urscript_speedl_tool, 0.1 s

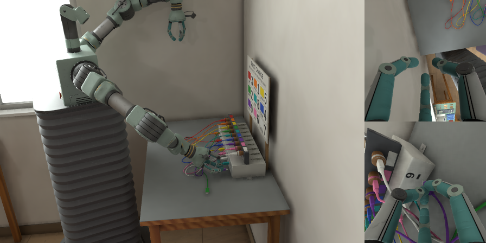R 117 861 1465, 82 57 4, -57 82 -1, 0, tips 0 0 142, 11 0 144, -12 4 146. L -46 375 2043, 0 100 0, 37 0 -93, 30, tips 0 23 147, 20 -11 147, -20 -11 147. Camera 902, -3 39 92, 100 7 0

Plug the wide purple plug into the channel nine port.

speedl(in_tool([0.000, 0.000, 0.000, 0.00, 0.00, 0.00]), a=5) # right
rq_move(255) # right
set_thumb([0.000, 0.000, 0.000]) # right
set_index([0.000, 0.000, 0.000]) # right
set_middle([0.000, 0.000, 0.000]) # right
speedl(in_tool([0.000, 0.000, 0.000, 0.00, 0.00, 0.00]), a=5) # left
rq_move(200) # left
set_thumb([0.000, 0.000, 0.000]) # left
set_index([0.000, 0.000, 0.000]) # left
set_middle([0.000, 0.000, 0.000]) # left
